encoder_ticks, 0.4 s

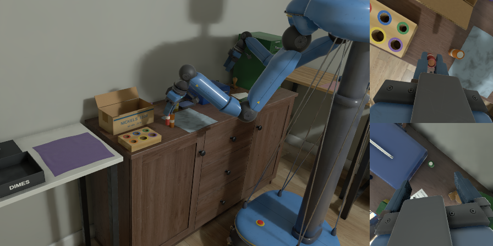R joints 2 42 74 20 -99 -44, 717 -167 965, 29 32 -90, 74 -67 0, 94. L joints 46 18 108 11 -105 -22, 460 549 917, 37 12 -92, 32 -95 1, 19. Torso joints 637. Base. Camera -543 1422 1511, 64 -63 -44, -67 -73 7
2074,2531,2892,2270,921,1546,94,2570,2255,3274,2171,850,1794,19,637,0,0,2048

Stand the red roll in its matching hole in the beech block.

2074,2531,2891,2270,921,1546,94,2640,2387,3072,2171,919,1777,0,637,0,0,2048
